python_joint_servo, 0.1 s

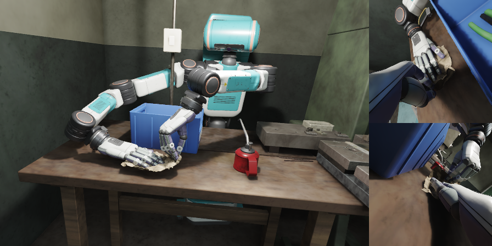R joints 72 62 -62 57 136 -81 -94, 588 -391 677, 7 34 -94, 22 91 35, 24, tips 56 104 74, 27 138 95, 5 147 100, -18 140 95, -39 120 81. L joints 106 -20 -92 38 99 -63 -32, 623 -267 763, 13 19 -97, -9 98 18, 0, tips 14 -47 121, 22 -56 122, 4 -55 122, -13 -52 119, -28 -54 107. Torso joints 169. Camera 1205 -301 1036, -95 9 -29, 7 100 5
right.servo_j([1.262, 1.080, -1.078, 0.998, 2.379, -1.410, -1.641])
right.gripper.move(0.024)
right.move_thumb(0.056, 0.104, 0.074)
right.move_index(0.027, 0.138, 0.095)
right.move_middle(0.005, 0.147, 0.100)
right.move_ring(-0.018, 0.140, 0.095)
right.move_little(-0.039, 0.120, 0.081)
left.servo_j([1.858, -0.343, -1.604, 0.667, 1.735, -1.096, -0.564])
left.gripper.move(0.000)
left.move_thumb(0.014, -0.047, 0.121)
left.move_index(0.022, -0.056, 0.122)
left.move_middle(0.004, -0.055, 0.122)
left.move_ring(-0.013, -0.052, 0.119)
left.move_little(-0.028, -0.054, 0.107)
torso.move(0.169)

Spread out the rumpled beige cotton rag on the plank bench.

right.servo_j([1.289, 1.118, -1.073, 1.017, 2.346, -1.431, -1.596])
right.gripper.move(0.016)
right.move_index(0.027, 0.137, 0.096)
right.move_middle(0.005, 0.134, 0.112)
right.move_ring(-0.018, 0.141, 0.093)
right.move_little(-0.040, 0.120, 0.082)
left.move_thumb(0.019, -0.072, 0.107)
left.move_index(0.020, -0.042, 0.117)
left.move_middle(0.005, -0.050, 0.119)
left.move_little(-0.028, -0.053, 0.107)
